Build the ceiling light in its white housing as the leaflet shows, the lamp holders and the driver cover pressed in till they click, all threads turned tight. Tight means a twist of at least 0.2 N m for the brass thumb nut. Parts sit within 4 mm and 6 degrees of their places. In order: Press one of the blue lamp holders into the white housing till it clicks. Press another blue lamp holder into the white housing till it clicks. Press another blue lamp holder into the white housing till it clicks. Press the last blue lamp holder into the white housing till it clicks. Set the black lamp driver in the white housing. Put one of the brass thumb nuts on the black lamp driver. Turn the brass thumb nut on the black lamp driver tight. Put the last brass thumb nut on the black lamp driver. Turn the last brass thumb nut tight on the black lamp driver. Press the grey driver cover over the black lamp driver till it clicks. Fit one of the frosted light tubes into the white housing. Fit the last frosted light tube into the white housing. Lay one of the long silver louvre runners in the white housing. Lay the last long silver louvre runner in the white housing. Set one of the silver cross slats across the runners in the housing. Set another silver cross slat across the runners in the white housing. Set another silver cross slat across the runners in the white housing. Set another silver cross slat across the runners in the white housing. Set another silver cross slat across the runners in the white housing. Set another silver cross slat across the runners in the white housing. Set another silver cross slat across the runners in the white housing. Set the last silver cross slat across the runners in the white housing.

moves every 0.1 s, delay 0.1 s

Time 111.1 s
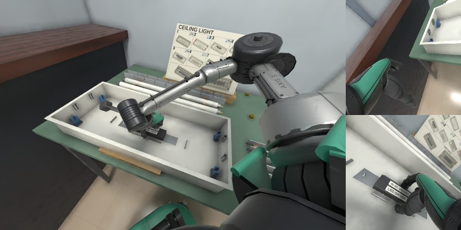C546 R483601323496600501531500595056t515511624i524582626m507582625r490540566l479539559e552524325 L389572271500600500552500415096t515512623i521394624m504394625r487393622l472396602e399581187 E468537

R501487500
R501482500
R500479500
R499480500
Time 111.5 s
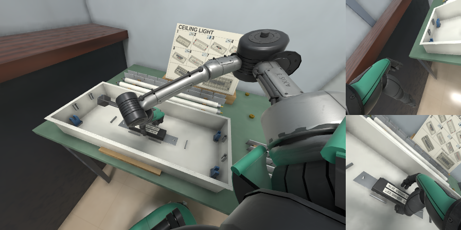C546 R483594323496600501531500595056t515511624i524582626m507582625r490540566l479539559e554521325 L389572271500600500552500415096t515512623i521394624m504394625r487393622l472396602e399581187 E468537

R500485500
R500490501
R500495500
hold
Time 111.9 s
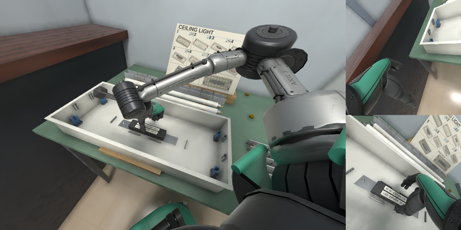C546 R483589323496600501531500595056t515511624i524582626m507582625r490540566l479539559e555520324 L389572271500600500552500415096t515512623i521394624m504394625r487393622l472396602e399581187 E468537

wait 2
Rt500499500i500502500m500499500
Rt500494501i498507501m499490497
Rt500486501i495515501m498470480
Rt500481499i494518499m499465461
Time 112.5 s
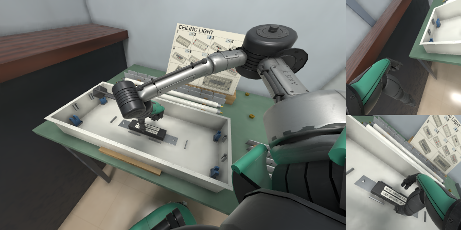C546 R483589323496600501531500595059t515508625i522587626m506575623r490540566l479539559e555520324 L389572271500600500552500415096t515512623i521394624m504394625r487393622l472396602e399581187 E468537

Rt500483498i494515497m501476457
Rm501491471
hold
Rm500499496
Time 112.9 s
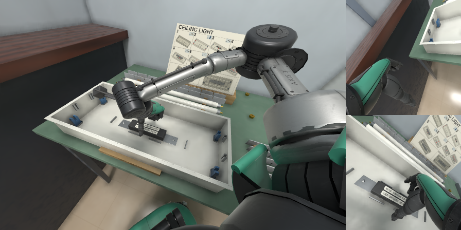C546 R483589323496600501531500595071t515489623i516605624m506544577r490540566l479539559e555520324 L389572271500600500552500415096t515512623i521394624m504394625r487393622l472396602e399581187 E468537

hold
R502496502t500505501i499495501e503496499
R506490505500501501500t500511501i499489501e508493497
R511481511500502502500t500515501i500489501
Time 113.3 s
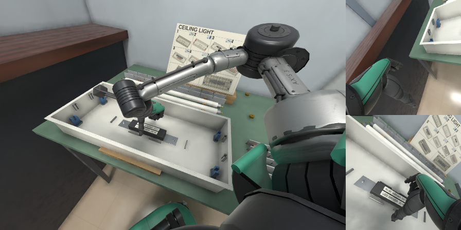C546 R484588324496600501532500595063t515493624i515599625m506543575r490540566l479539559e557518324 L389572271500600500552500415096t515512623i521394624m504394625r487393622l472396602e399581187 E468537

R518471518500503502500t500513500i500488500
R525468525501504503500t500512500i500487500
R530472530501505504500t500513500i500487500
R536480533501506504500t500514500i500487500
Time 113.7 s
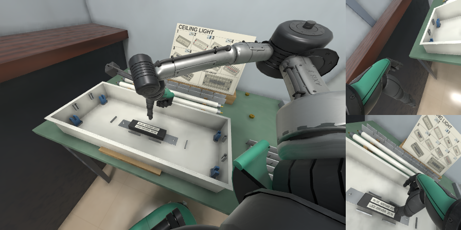C546 R494576334491600502537501593038t515510624i515583625m506543575r490540566l479539559e572517320 L389572271500600500552500415096t515512623i521394624m504394625r487393622l472396602e399581187 E468537

R540488536501507504500t500505500i500495500e546509482
R543493536502508504500t501517497i502483497m500500497r500501498l500501498e543512480
R545495534502509504500t500501500i500497500m501500500r500500501l500501500e539516479
R547496532502509503500r500500501l500500501e536518478
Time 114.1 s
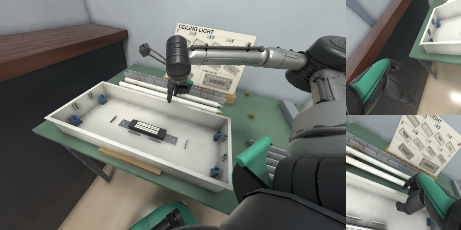C546 R511572349485599505547503588016t515524623i516569624m506543573r490540565l479539558e591522312 L389572271500600500552500415096t515512623i521394624m504394625r487393622l472396602e399580187 E468537

R548496530502509502500t500496501i499505501e532517477
R549497528503509502500
R549497527503509502500t500501500
R550498526502508501500m499500500
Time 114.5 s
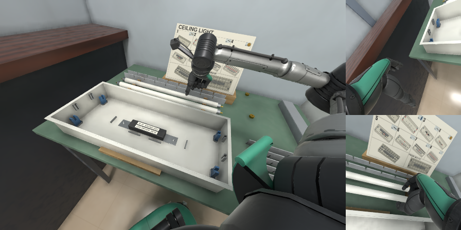C546 R531571362482598510558502582023t515520624i515574625m507543574r490540566l478539560e603530302 L389572271500600500552500415096t515512623i521394624m504394625r487393622l472396602e399581187 E468537

R551499524502508501500
R552499523502508502500
R553499521502508502500
R553500520502508501500
